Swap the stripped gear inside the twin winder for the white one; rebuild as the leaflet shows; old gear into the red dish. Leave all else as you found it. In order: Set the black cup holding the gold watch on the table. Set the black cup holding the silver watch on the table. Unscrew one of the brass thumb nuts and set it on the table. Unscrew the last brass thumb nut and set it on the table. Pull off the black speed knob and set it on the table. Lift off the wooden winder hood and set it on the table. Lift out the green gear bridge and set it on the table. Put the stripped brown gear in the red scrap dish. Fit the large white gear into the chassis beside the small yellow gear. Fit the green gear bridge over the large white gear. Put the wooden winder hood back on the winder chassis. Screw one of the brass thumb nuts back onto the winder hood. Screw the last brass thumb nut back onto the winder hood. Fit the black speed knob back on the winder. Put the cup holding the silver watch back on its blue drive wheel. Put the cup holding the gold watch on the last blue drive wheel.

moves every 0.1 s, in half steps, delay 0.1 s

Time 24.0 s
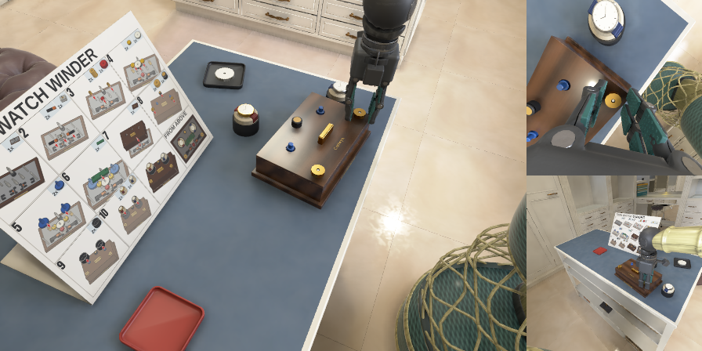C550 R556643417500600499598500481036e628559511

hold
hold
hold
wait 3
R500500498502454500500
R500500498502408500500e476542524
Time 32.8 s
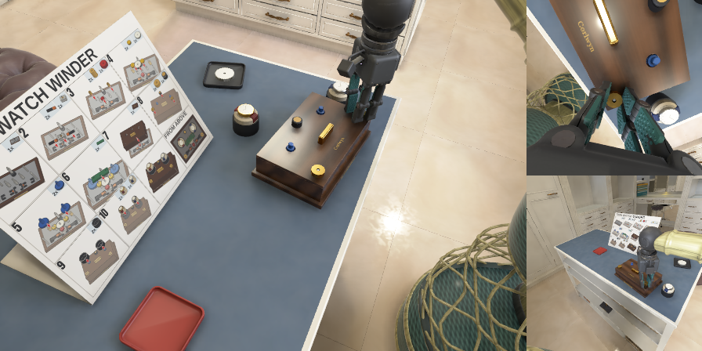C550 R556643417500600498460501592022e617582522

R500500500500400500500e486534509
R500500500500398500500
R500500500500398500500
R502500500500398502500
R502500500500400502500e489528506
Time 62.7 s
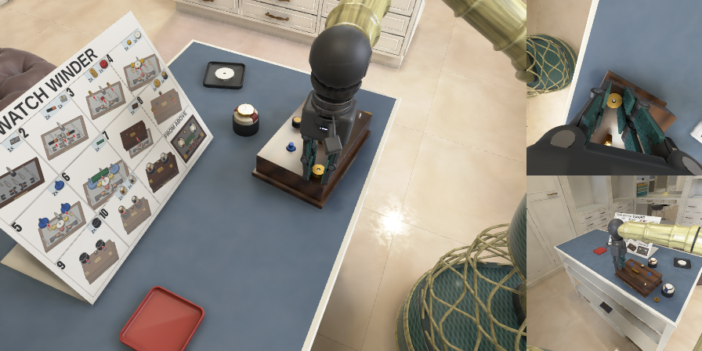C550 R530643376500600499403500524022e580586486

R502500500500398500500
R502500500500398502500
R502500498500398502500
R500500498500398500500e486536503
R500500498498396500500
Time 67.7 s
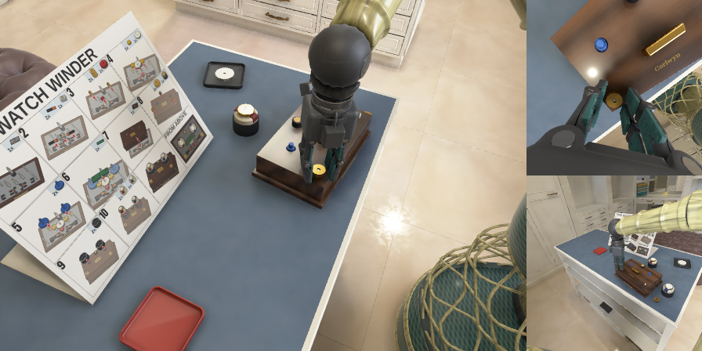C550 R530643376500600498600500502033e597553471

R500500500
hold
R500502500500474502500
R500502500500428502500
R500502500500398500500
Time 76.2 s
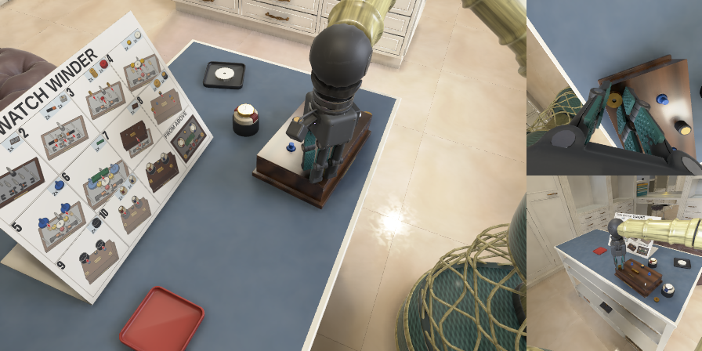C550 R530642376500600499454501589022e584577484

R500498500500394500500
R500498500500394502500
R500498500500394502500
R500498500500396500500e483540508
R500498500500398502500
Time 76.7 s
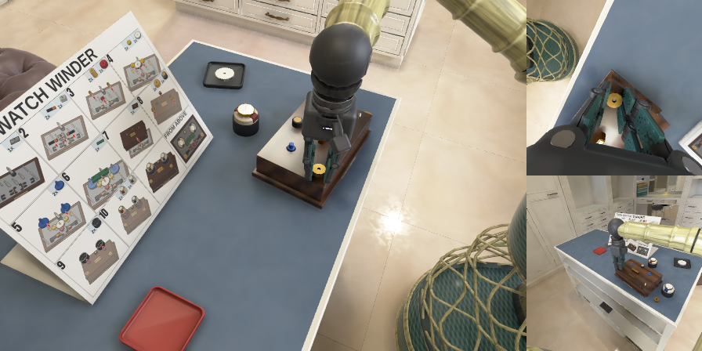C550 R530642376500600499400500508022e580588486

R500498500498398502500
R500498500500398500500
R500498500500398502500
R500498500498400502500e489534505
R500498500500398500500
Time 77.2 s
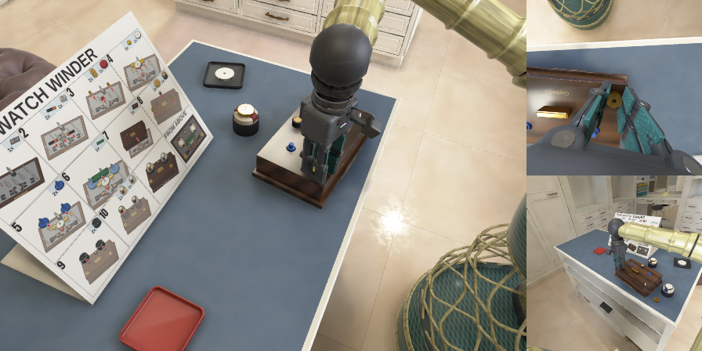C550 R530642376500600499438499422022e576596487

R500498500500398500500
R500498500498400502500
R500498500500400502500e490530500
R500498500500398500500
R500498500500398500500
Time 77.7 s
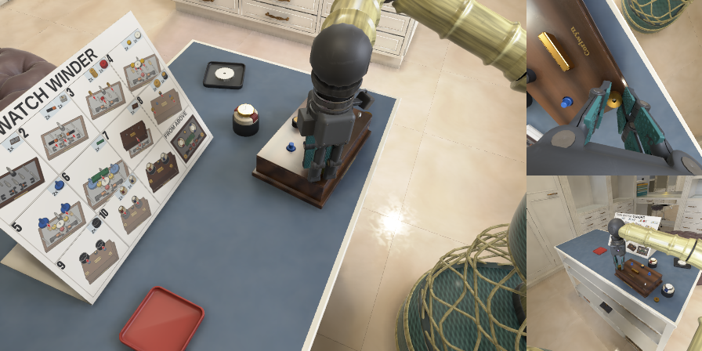C550 R530642376500600499530499405022e573605487

R502498500500398502500
R502498500500406502500e491526498
R502498500500442500500
hold
hold
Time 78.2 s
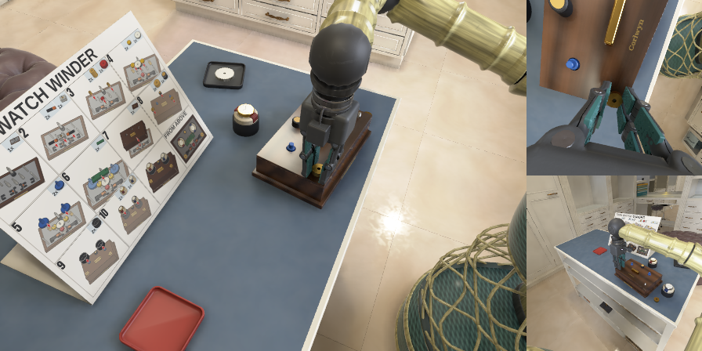C550 R530642376500600498587499450022e571611487

R502498500500500500500
R502498500500500500511
hold
hold
hold
R500500498500506500500
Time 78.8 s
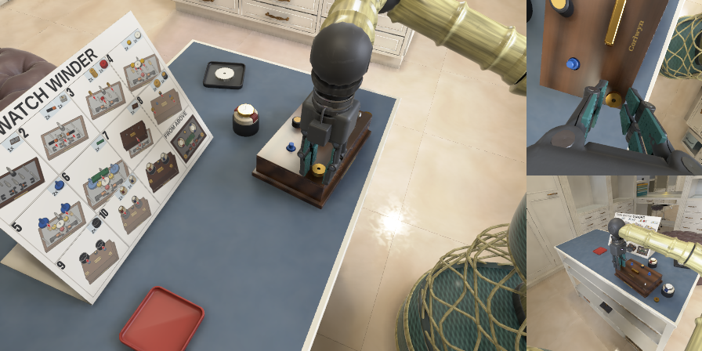C550 R530642376500600498587499450033e571611487

R500500498500542500500
R500500500500582500500
R500500500500600500500
R500500500500602500500e509478502
R500500500500600500500
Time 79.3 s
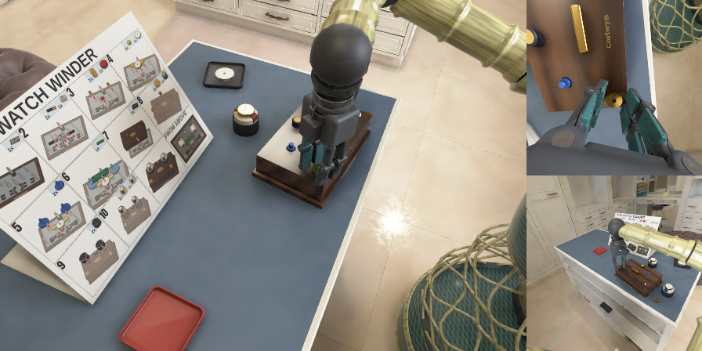C550 R530642376500600499550499414033e572607487

R500498500500602500500
R502498498498602498500
R500500498498600498500e509478502
R500500500500600500500
R500498500500602500500
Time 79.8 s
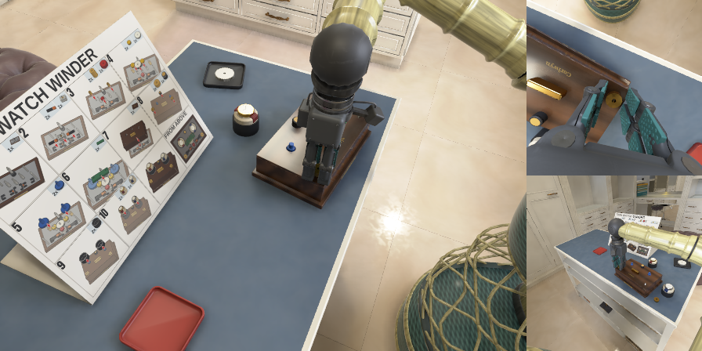C550 R530642376500600498457498410033e575600488

R502498498500602500500e510474498
R500500500500600498500
R500500500500602498500
R500498500500602500500
R500498500500604500500
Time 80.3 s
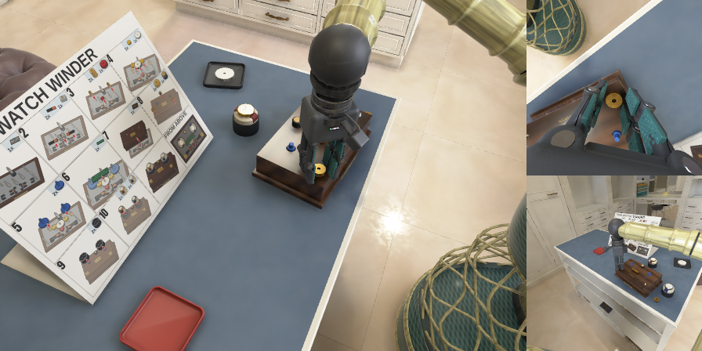C550 R530642376500600498401500485033e578591487

R500500500498604500500e514470497
R500500500500606500500
R502498500500606498500
R502498498500606500500
R500500500500604500500
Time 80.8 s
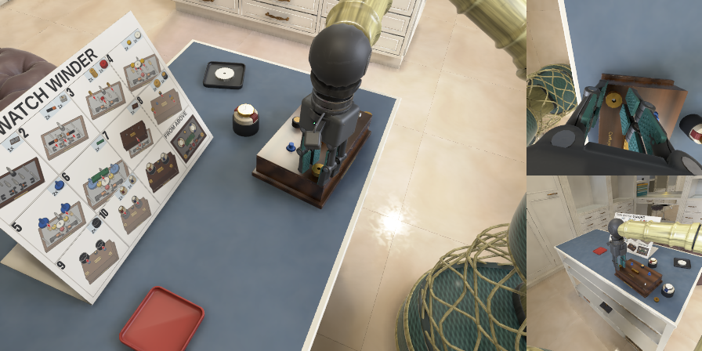C550 R530642376500600498435501576033e582581485

R500500500500606500500e518464490
R500498500500606500500
R500498500500604500500
R502498500498604500500
R502500500500608500500
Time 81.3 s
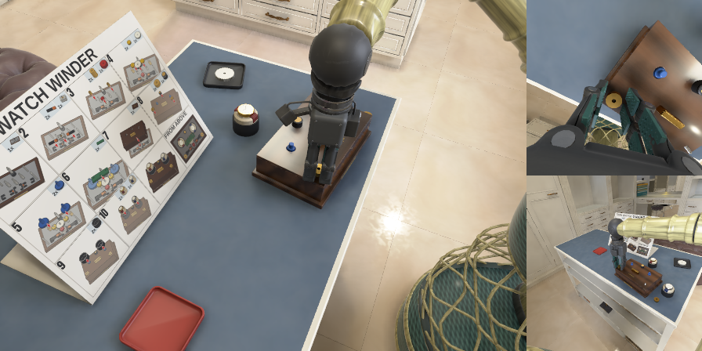C550 R530642376500600499530501595033e588570481

R500498500500608498500e524456476
R500498498500608498500
R500500500500612500500
R502498500500602500476
R502498500500564500500e517474482
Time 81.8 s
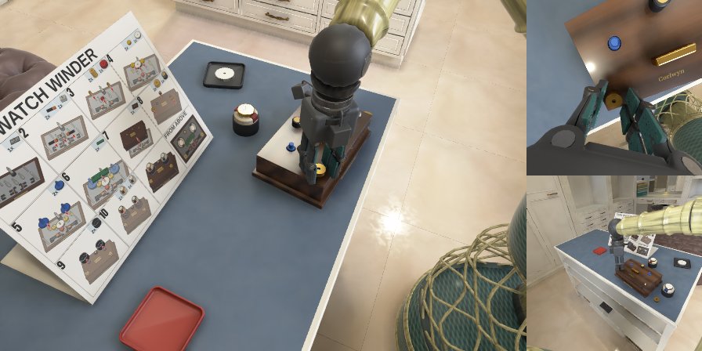C550 R530642376500600498598501522033e595557474

hold
hold
R498500500500492500500
R498500500500452500500
R498500500500408500500
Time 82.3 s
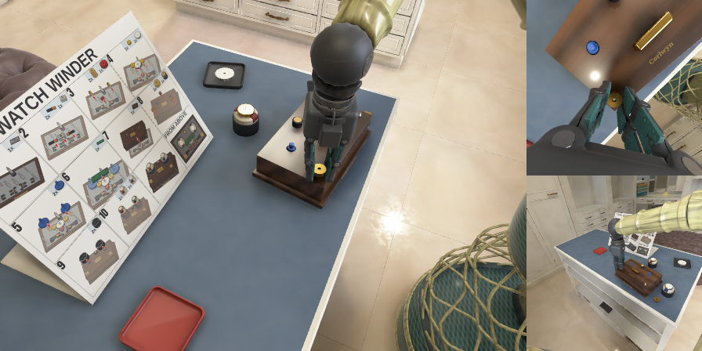C550 R531642376500600498600500495022e597553472

R498500500500390502500
R498500500500390502500
R498500500500390502500
R498500500500390502500e471554529
R498500500500392500500
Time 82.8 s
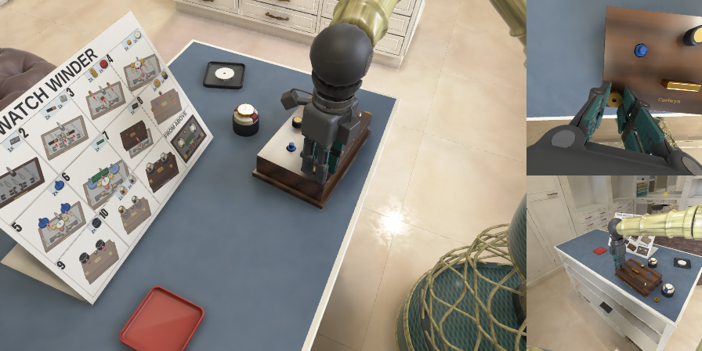C550 R531642376500600499561501579022e590565479

R498500500500394500500
R498500500500392502500
R498500500498392502500
R498500500498394502500
R498500500500392502500e480546511
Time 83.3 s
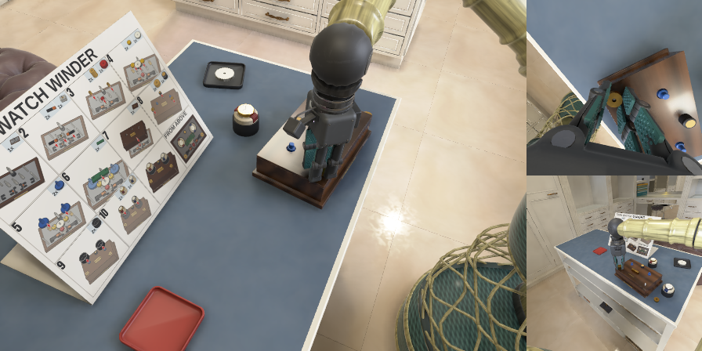C550 R530642376500600498464502593022e584578484

R498500500500392502500
R500500498500394502500
R500500498500394502500
R500500498500394502500
R500500500498396502500e485540507
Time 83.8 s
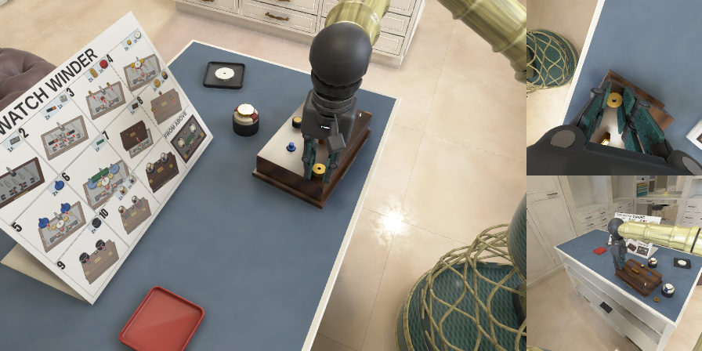C550 R530642376500600499402500518022e580588486

R500500500498398502500
R500500500498398502500
R500500498498400502500
R500500498500400502500e486534503
R500500500500398502500
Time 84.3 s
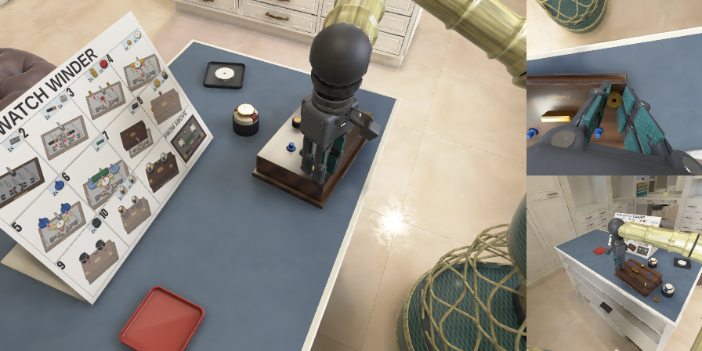C550 R530642376500600499430499428022e576597487

R500500500498400500500
R500500500500398500500
R500500500500398500500e490532500
R500500500498400500500
R500500500500398502500
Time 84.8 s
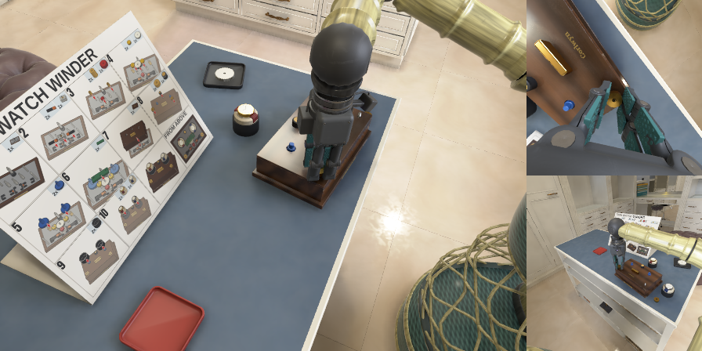C550 R530642376500600499520499402022e573605487

R500500500500398502500
R500498500500406500500e492528500
R500498500500442500500
hold
hold
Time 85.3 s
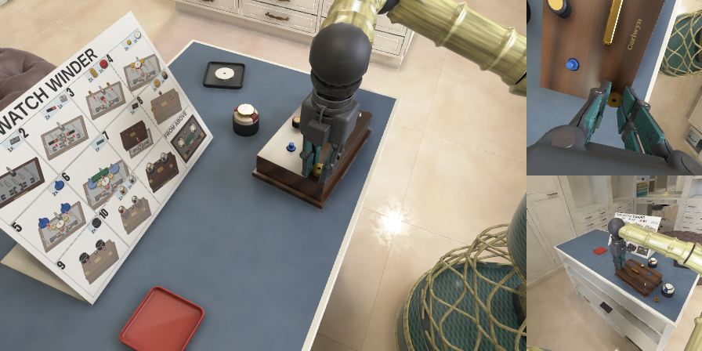C550 R530642376500600498586499449022e571612487

hold
R500500500500500502511
hold
hold
hold
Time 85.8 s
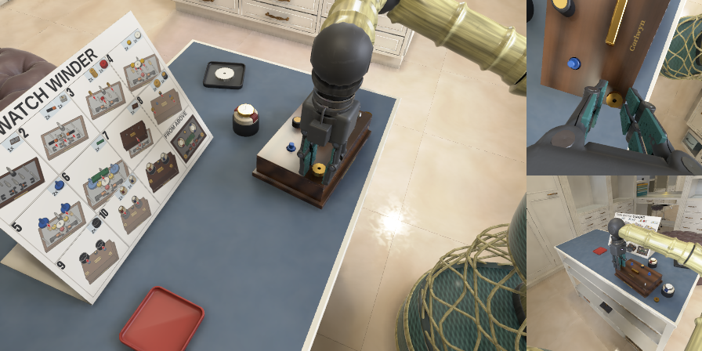C550 R530642376499600499587500451033e571612487

R500498500500524500500
R502498500500566498500
R502500498498592498500
R502500498500600500500e507480503
R500498500500602500500
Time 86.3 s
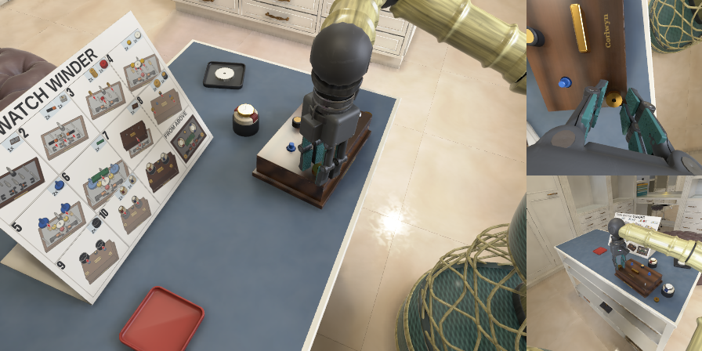C550 R530642376500600498550499414033e572608487

R500500500500600498500
R500500500500600498500
R500500498500600500500
R500498498500602500500e510474500
R502498500500600500500
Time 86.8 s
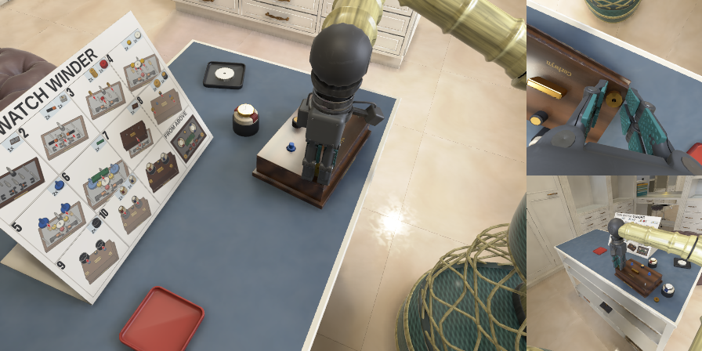C550 R530642376500600499457499410033e575600487

R500500502500602500500
R500500500498602500500e510474500
R500498498498600498500
R500500500500600498500
R500500500500602500500
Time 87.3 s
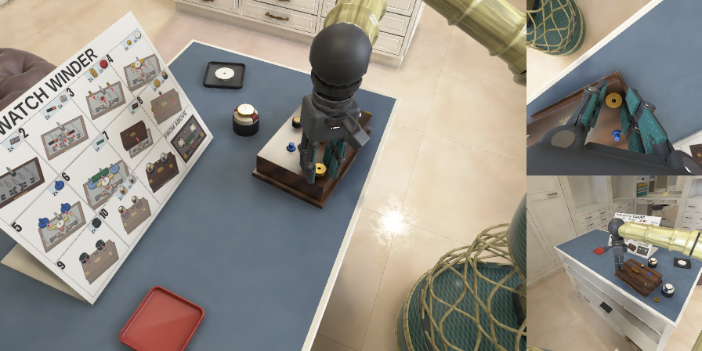C550 R530642376500600498401500485033e578593487

R502498500500602500500e514470497
R500498500500602500500
R498500500500604500500
R502498500500604498500
R502498500498604500500
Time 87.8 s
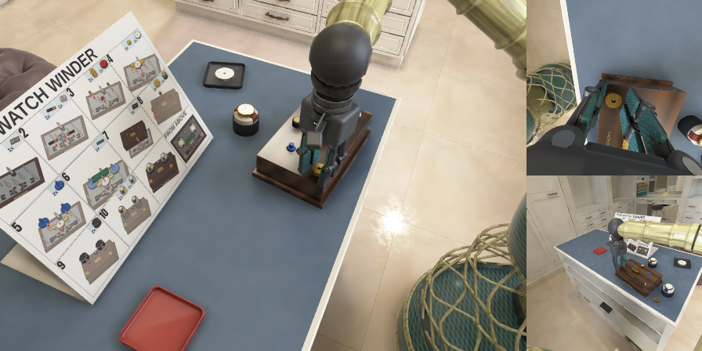C550 R530642376500600499433501574033e582583485

R500500500500606500500e518464490
R500500500500606500500
R500500498500606500500
R500498500500606500500
R502498500500606498500
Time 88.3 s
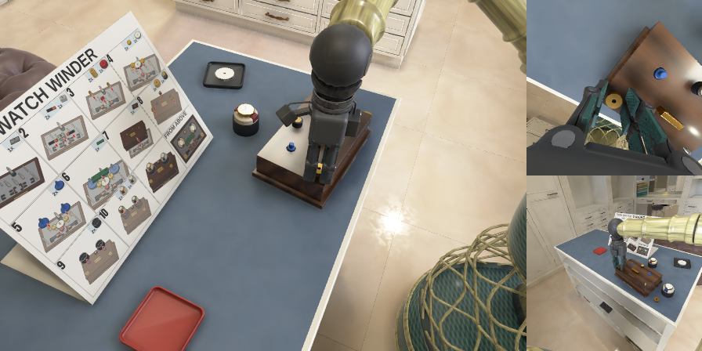C550 R530642376500600499529502596033e587572482

R502498500500606498500e521460483
R500498500500608500500
R500500500500610500500
R502500500500610500500
R500498500500590500476
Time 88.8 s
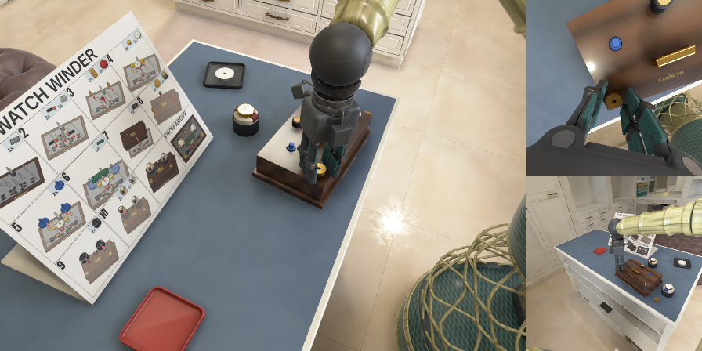C550 R531642376500600498597500524033e594559476

R500498500500546500500
hold
hold
R500500500500480500500
R500500500500438500500e479536525
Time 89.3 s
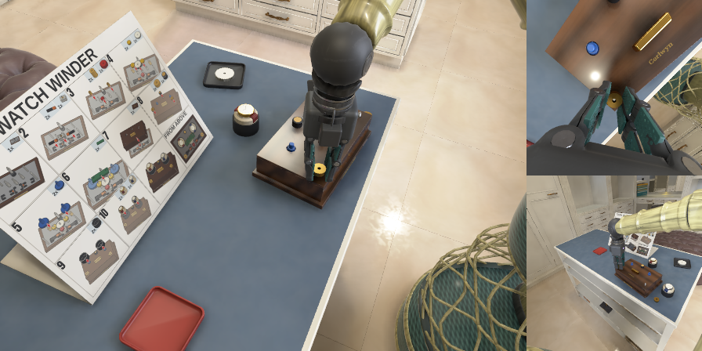C550 R530642376500600498600500495022e597553472

R500500500500406500500
R500500500500396500500
R500500500500394502500
R500500500500396502500
R500500500500396500500e475550524
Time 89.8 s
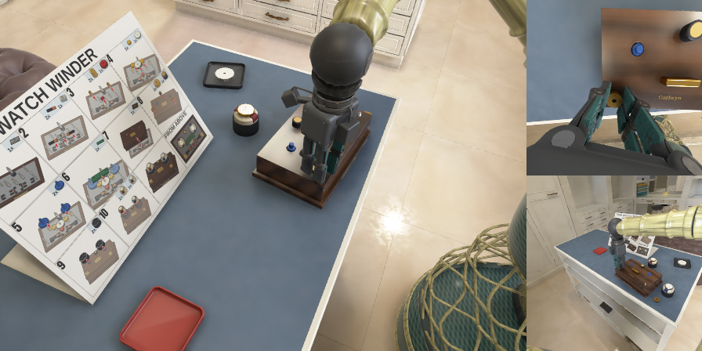C550 R530642376499600499566501575022e591564479

R500500500500396500500
R500500500500396500500
R500500500500396500500
R500500500500396502500
R500500500500396502500e481544514
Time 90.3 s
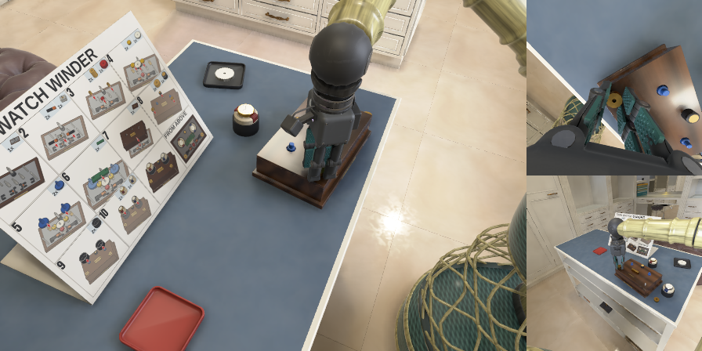C550 R530642376500600498472501596022e585576484

R500500500500394500500
R500500500500396500500
R500500500500396502500
R500500500500396502500
R500500500500402500500e485536505
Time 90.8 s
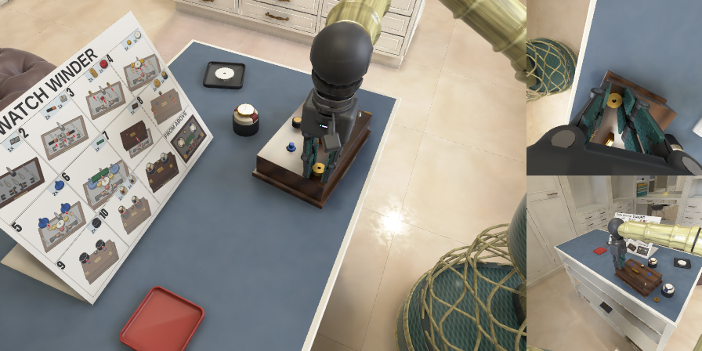C550 R530641376499600498404500528022e580587486

R500496500500414500500
R500494498500432500500
R500496500500456502500
R500498498500474502500
hold
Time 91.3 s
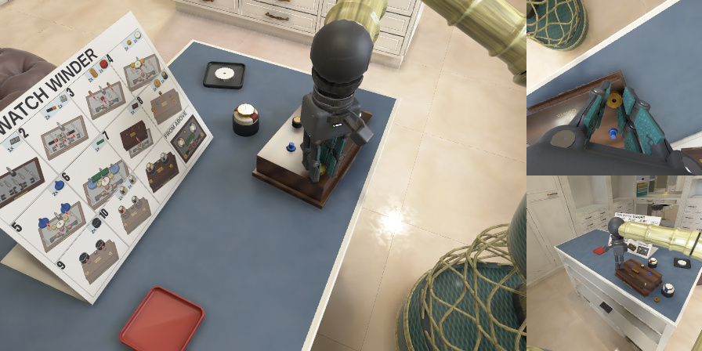C550 R530641376499600498406499465022e578593487

hold
hold
R495484503500500500500
R486470509500504500500
R458472525500526500500
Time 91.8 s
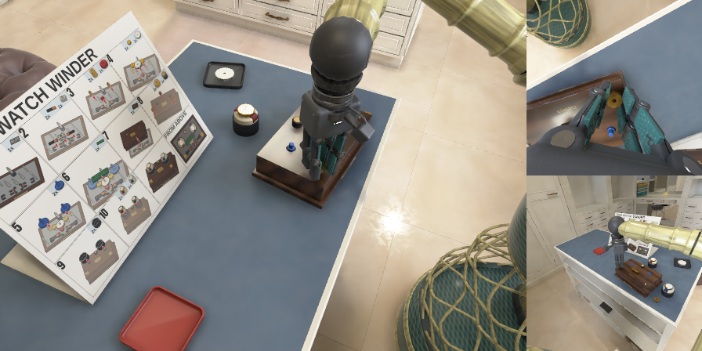C550 R529639377500600498407499463022e577593487

R437484538500550500500e502496502
R422492546500562500500
R419494549500564500500
R420498548500568500500
R426506545502568502500
